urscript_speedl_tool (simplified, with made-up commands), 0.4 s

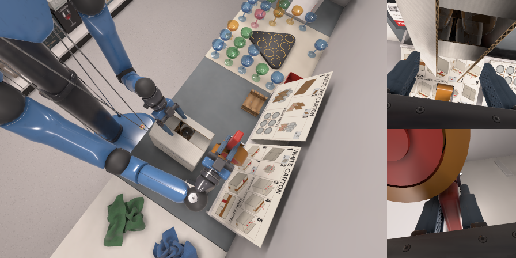R 178 594 159, 56 -12 82, -83 4 56, 26. L -17 782 283, 54 76 -37, 57 0 82, 89. Base. Camera 1105, 7 94 32, 100 -7 0

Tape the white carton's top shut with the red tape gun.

right: speedl(in_tool([0.185, -0.033, -0.018, 0.02, 0.01, 0.15]), a=5)
right: rq_move(255)
left: speedl(in_tool([0.077, 0.000, 0.099, 0.00, 0.24, -0.01]), a=5)
left: rq_move(140)
set_base([0.000, 0.000, 0.000])
